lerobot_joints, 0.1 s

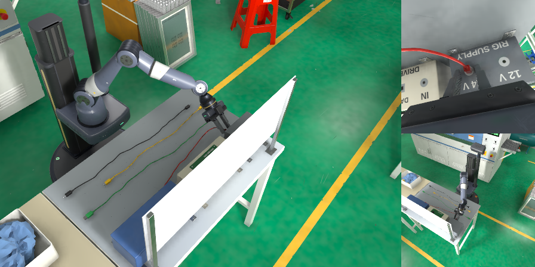R joints -30 45 63 -42 35 58, 702 276 66, 76 -1 -65, 0 100 0, 31. Torso joints 309. Base. Camera 1278 -707 1345, -38 53 -76, 76 64 6
{"j1.pos": -30.3, "j2.pos": 44.9, "j3.pos": 62.7, "j4.pos": -42.5, "j5.pos": 35.0, "j6.pos": 57.7, "grip.pos": 28, "t1.pos": 309.2, "forward.pos": 0.0, "left.pos": 0.0, "turn_left.pos": 0.0}

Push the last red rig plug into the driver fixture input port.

{"j1.pos": -30.2, "j2.pos": 44.9, "j3.pos": 62.7, "j4.pos": -42.3, "j5.pos": 34.9, "j6.pos": 57.5, "grip.pos": 28, "t1.pos": 309.2, "forward.pos": 0.1, "left.pos": 0.0, "turn_left.pos": 0.0}
